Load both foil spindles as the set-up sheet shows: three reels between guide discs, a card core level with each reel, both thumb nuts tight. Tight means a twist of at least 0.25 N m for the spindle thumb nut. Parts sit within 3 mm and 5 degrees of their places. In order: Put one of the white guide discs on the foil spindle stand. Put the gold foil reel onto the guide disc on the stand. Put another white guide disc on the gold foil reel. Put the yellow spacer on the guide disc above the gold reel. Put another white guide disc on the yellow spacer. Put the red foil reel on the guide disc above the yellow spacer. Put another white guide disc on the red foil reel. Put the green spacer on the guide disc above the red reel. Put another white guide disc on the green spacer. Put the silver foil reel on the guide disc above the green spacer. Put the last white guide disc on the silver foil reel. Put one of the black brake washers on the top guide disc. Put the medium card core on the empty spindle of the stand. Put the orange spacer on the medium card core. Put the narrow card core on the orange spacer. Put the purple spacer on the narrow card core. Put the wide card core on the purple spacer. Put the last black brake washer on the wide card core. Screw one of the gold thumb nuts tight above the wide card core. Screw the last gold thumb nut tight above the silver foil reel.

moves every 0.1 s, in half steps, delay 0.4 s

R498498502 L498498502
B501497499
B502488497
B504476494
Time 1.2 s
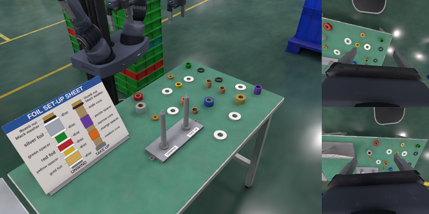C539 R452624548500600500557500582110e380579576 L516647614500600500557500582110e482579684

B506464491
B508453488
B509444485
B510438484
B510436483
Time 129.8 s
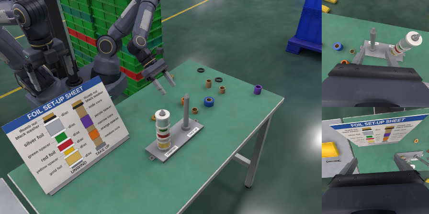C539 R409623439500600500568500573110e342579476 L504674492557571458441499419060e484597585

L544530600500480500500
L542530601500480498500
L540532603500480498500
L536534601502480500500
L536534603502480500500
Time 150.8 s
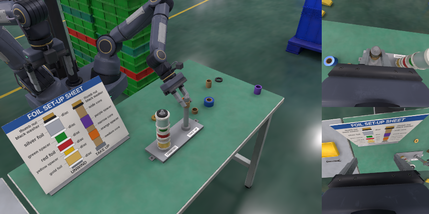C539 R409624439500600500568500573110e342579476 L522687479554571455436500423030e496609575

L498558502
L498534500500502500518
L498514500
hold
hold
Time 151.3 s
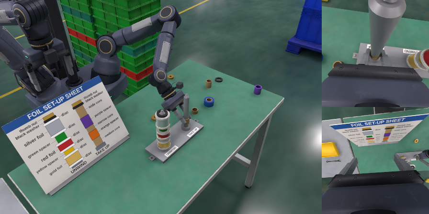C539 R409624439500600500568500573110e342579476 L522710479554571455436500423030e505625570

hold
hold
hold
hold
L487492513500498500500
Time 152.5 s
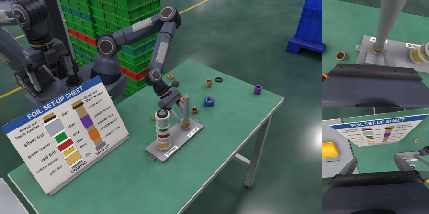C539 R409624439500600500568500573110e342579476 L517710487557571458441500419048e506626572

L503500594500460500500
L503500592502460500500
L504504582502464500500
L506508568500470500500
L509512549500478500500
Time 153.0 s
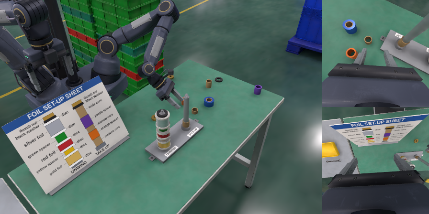C539 R409624439500600500568500573110e342579476 L516709511568571480472499404052e504622580

L509512527502488500500
L505510512502494500500
L502504504
L500500502
hold
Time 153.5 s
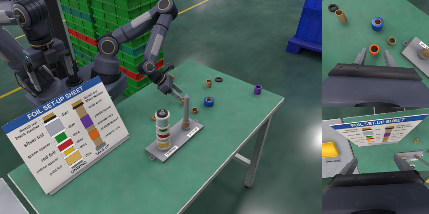C539 R409624439500600500568500573110e342579476 L518711528571571498498499400052e502621585

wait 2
L504506498
L510518497e512524503
L518532498
L524538500
L522532500
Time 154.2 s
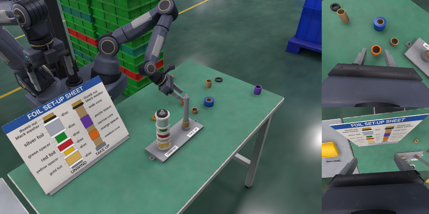C539 R409624439500600500568500573110e342579476 L519712529571571500500500400052e503622585

L512520501
L504508502
hold
hold
L498498500498500500476
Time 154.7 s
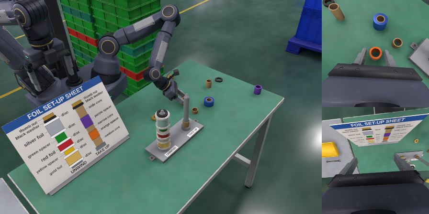C539 R409624439500600500568500573110e342579476 L524720529571571500500500400052e506629585

hold
hold
hold
hold
hold
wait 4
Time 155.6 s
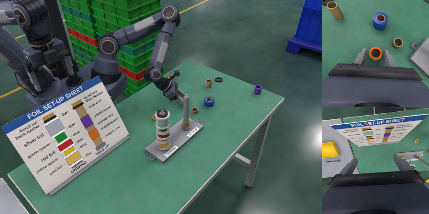C539 R409624439500600500568500573110e342579476 L525721529570571499500499400052e506630586

L500496500
L498484498500502498500
L497466494500504498490
L494440482500510500500
L493418467500516500500
L490410455500522500500
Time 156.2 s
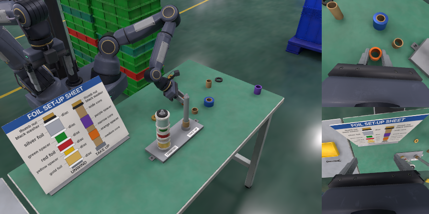C539 R409624439500600500568500573110e342579476 L525721529570571500500499400035e506630586

L489406445500526500500e457430508
L489410445500526500500e457440510
L488408441500528500500e455444510
L488412439500528500500e457450508
L488412437500528500500e462458506
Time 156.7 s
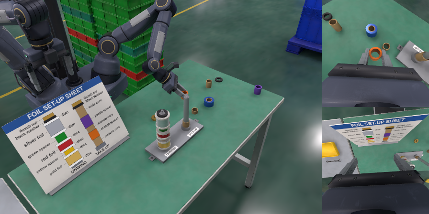C539 R409624439500600500568500573110e342579476 L524704522570571491488499401034e499616587

L491416430500528500500
L495422426500530500500
L500436420498530500500
L506450417498530500500
L509468425500526500500
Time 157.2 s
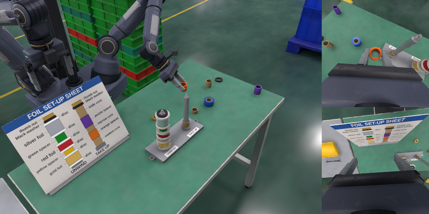C539 R409624439500600500568500573110e342579476 L521681506566571475465500406034e488602589

L508480435500522498500
L504494455498514498500e526524479
L502502474498508500500
L501502490500504500500
L500502496
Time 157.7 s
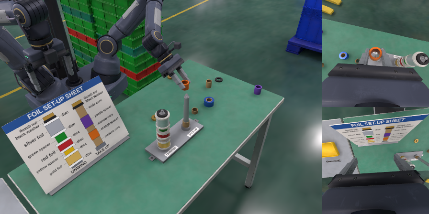C539 R409624439500600500568500573110e342579476 L521666486557571459442500419034e489601585

L500500500
hold
hold
hold
L498508502
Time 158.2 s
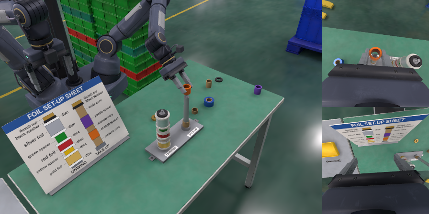C539 R409624439500600500568500573110e342579476 L522666478554571454436500424034e493605581

L498520502
L498528502
L498532502
L498544502
L498556500
L498568500
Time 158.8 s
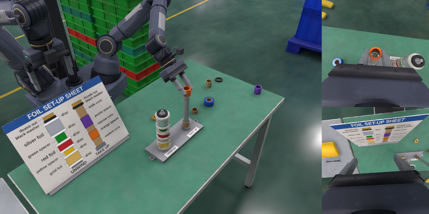C539 R409624439500600500568500573110e342579476 L522669479554571455436500423034e494606581

L498576500e531548485
L498580502e533556485
L498578502
L498574502
L498564502
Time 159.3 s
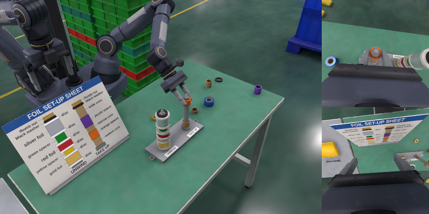C539 R409624439500600500568500573110e342579476 L522684478554571455436500423034e498611578

L498546502
L498528500500500500518
L498512502
hold
hold
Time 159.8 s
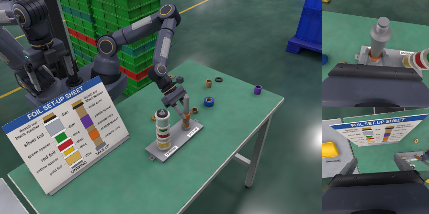C539 R409624439500600500568500573110e342579476 L522703479554571454436500423034e505625574

hold
hold
hold
hold
L489494509
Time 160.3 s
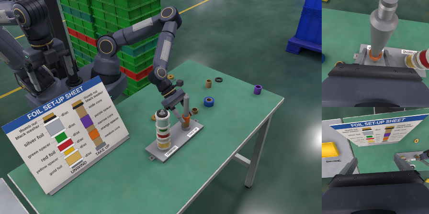C539 R409624439500600500568500573110e342579476 L522706479554571455436500423052e506628573

L480488522
L474488545500496498500
L476494563500490500495e494488539
L494506581500486500500
L516518587500482500500
L533524591500478500500
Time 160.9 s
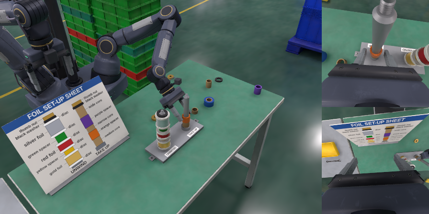C539 R409624439500600500568500573110e342579476 L520704482554571455436500423052e506626574

L540524585500478500500
L541524574500480500500
L538522559500484500500
L527518534500490500500
L517516514
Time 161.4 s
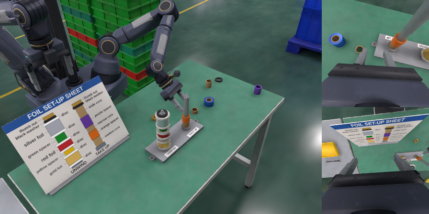C539 R409624439500600500568500573110e342579476 L522708503560571463448500414047e504624587

L508510503500498498500
hold
L500500500
hold
hold
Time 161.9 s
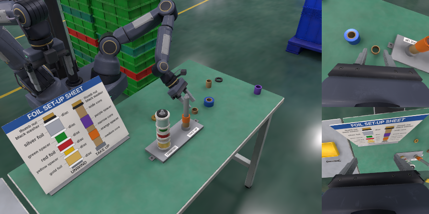C539 R409624439500600500568500573110e342579476 L530713513564571469457500410047e503626594

hold
hold
hold
L498496498
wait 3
L502506498
L507516491
L515528487
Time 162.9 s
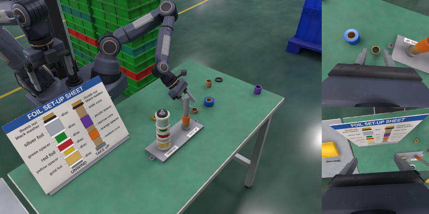C539 R409624439500600500568500573110e342579476 L531713513564570469457500410047e504627594

L521534486502500502500
L519528490
L512516495e508524497
L504508498e506518501
Le502508502
hold
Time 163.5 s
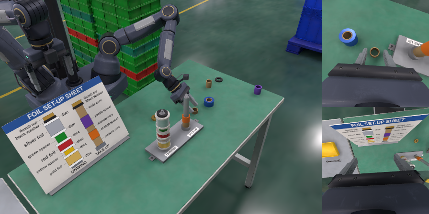C539 R409624439500600500568500573110e342579476 L534719510564571470457500410047e506632591

L498498502498500500481
hold
hold
L498498500
hold
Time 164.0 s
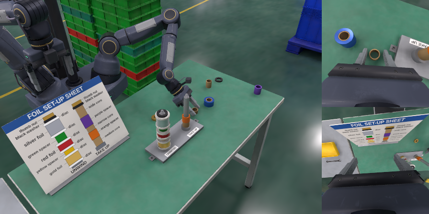C539 R409624439500600500568500573110e342579476 L536722509564571470457500410047e507636591

hold
L498496500
L496482500
L494462497
L489434491500504498500
L480412484500506498500
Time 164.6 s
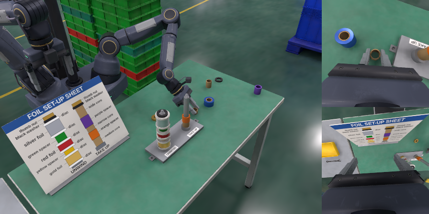C539 R409624439500600500568500573110e342579476 L536721509564571470457500410030e507636591

L474400478500510500500
L469398473500512500500
L467400473502510500500
L467402471502510500500e454432498
L471402467500512500500e456442502
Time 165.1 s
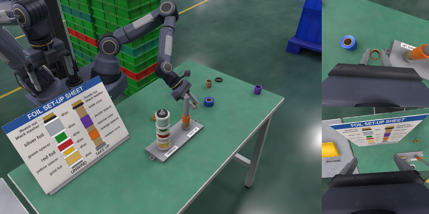C539 R409624439500600500568500573110e342579476 L534709508564570468455500410030e503625591

L472402458498512500500e458450498
L475412448500512500500e475466486
L482424435500514500500
L491446427500514500500
L497470430500512500500
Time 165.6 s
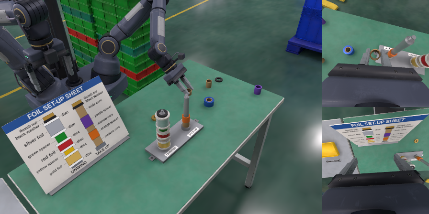C539 R409624439500600500568500573110e342579476 L526683500560571462447500415030e491605591

L501490448
L501502468500504500500
L501506486
L500502496
hold
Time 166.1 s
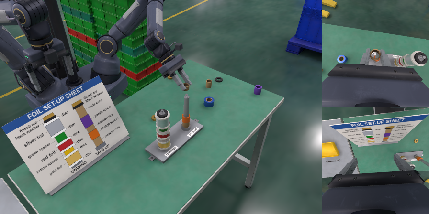C539 R409624439500600500568500573110e342579476 L522666483555571456437500422030e490602584

L498498500
hold
hold
hold
hold
hold
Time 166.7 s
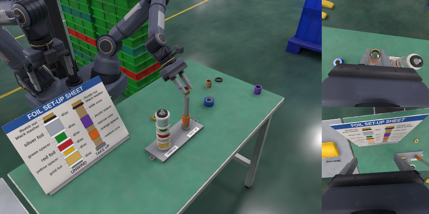C539 R409624439500600500568500573110e342579476 L522667478554571455436500423030e492604580

L498500504
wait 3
L500508500
L500518500498500500500
L500528500
L500532502
L498546502e519526492
L496560500e525534488
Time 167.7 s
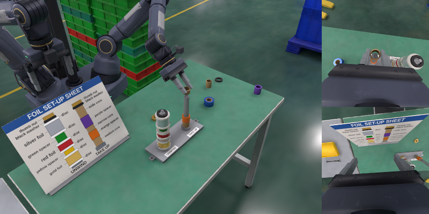C539 R409624439500600500568500573110e342579476 L522668479554571455436500423030e492604580

L498570502e529540485
L498578500e533546485
L498576502
L498566502
L498546502
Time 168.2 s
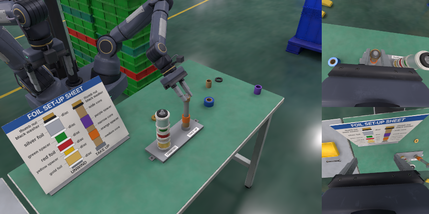C539 R409624439500600500568500573110e342579476 L523679478554571454436499423030e496610578

L498528502500500500518
L498512500
hold
hold
L498498502
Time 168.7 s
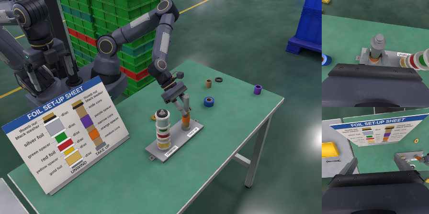C539 R409624439500600500568500573110e342579476 L522697478554571454436499423030e503620574

hold
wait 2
L489492515500500498500
L481486534500498498500
L488482567498494498500
L505482594498488496504
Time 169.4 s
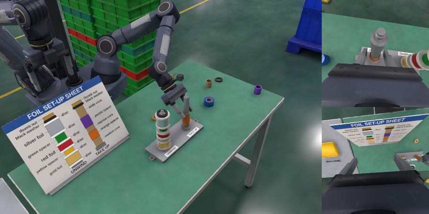C539 R409624439500600500568500573110e342579476 L522699478554571454436499423048e504622574

L532488603497484494500e473476577
L554496599495482494500e477488574
L573506592495480494500e482498566
L584510582497480494500e487504551
L591512570498482496500e494514539
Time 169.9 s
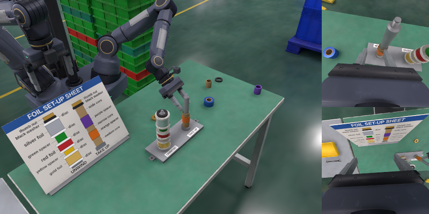C539 R409624439500600500568500573110e342579476 L521696491557569456439500421048e500616584

L596512563498484496500
L600514559498484496500
L602514557499484494500
L604512555499484494500
L603512551498482496500
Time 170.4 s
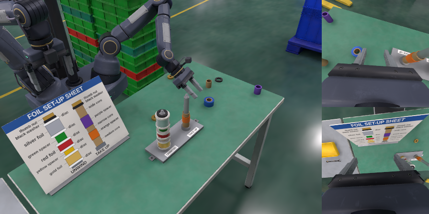C539 R409624439500600500568500573110e342579476 L540697513567565464453500412052e496615599

L601510549498482496500
L601510549499484494500
L603508551499484494500e521540492
L605510548500484496500e523542488
L603510547500484496500
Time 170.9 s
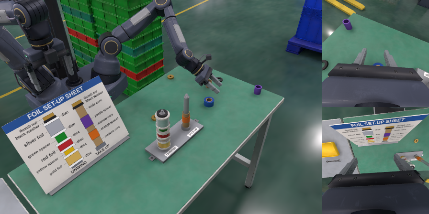C539 R409624439500600500568500573110e342579476 L568701528574562474467500406052e498621603

L601510545500484496500
L594512541500484496500
L579514531500488496500
L554514519500492496500
L533512511
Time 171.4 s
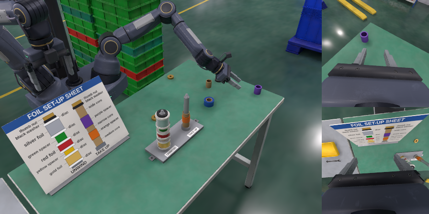C539 R409623439500600500568500573110e342579476 L596704540579559485481500402052e503631600

L514506501
L504502500
L498498500500498500500
hold
hold
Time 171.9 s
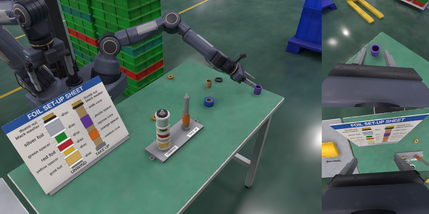C539 R409623439500600500568500573110e342579476 L615709548582557492490500400052e508641593

L498498498
L498500498
L504508498
L512520497
L524536496
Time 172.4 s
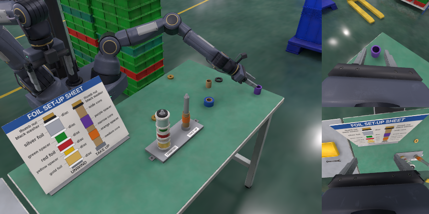C539 R409623439500600500568500573110e342579476 L615709548582557493491500400052e508642592

L530546497
L526538498
L514522499
L506508499
hold
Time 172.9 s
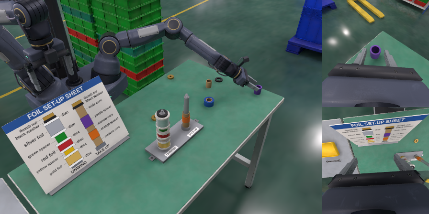C539 R409623439500600500568500573110e342579476 L619715547581558493491500400052e510647589

hold
L496498500500500500476
hold
hold
L498496500
hold
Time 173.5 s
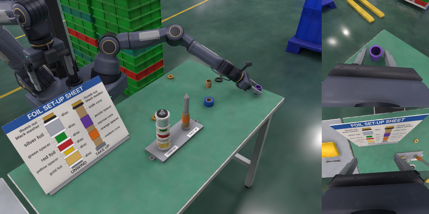C539 R409623439500600500568500573110e341579476 L623720547582557493491500400052e511654585

hold
L496494500
L492480497500502498490
L483464490500504498500
L462446475500508500500
L438434462500510500500
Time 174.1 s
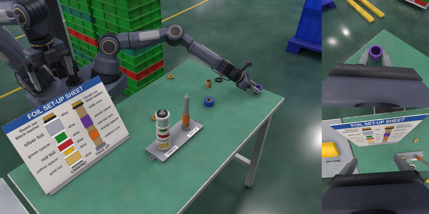C539 R409623439500600500568500573110e342579476 L623720547581558493491500400035e511654585

L421432451500512500500
L415438446500514502500
L415444446500516502500e476440524
L415446446500516500500
L412448444498516500500
